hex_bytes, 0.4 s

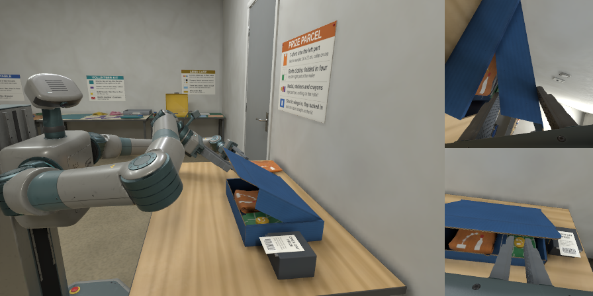R 16 287 822, 79 61 11, 12 2 -99, 21. L 96 385 1127, 48 21 -85, 48 -87 6, 70. Base. Camera 1302, 0 26 97, 100 -1 0

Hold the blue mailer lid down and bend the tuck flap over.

92E4B28597F06B07D1D69800800800800800800778800800800
